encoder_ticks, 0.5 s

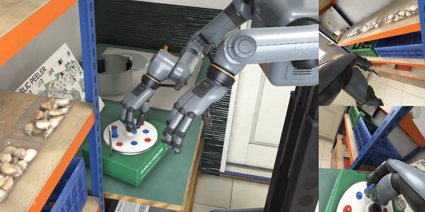R joints 36 21 -57 105 15 -70 41, 532 85 161, 7 3 -100, 84 54 7, 5, tips 17 36 123, 25 58 125, 6 57 124, -14 43 56. L joints 65 134 -65 123 -88 55 -134, 428 431 384, 0 -1 -100, -87 -50 1, 96, tips 17 13 122, 29 -106 123, 6 -107 125, -18 -107 121. Torso joints 742. Base. Camera 593 1201 958, -10 -83 -54, -99 10 3
2452,2285,1402,3242,2224,1249,2512,5,17,36,123,25,58,125,6,57,124,-14,43,56,2785,3573,1307,3446,1048,2678,522,96,17,13,122,29,-106,123,6,-107,125,-18,-107,121,742,0,0,2048

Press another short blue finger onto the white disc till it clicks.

2423,2284,1378,3202,2181,1322,2525,0,20,58,114,23,44,119,6,46,118,-13,43,56,2785,3573,1306,3446,1048,2677,522,96,17,13,122,29,-106,123,6,-107,125,-18,-107,121,742,0,0,2048
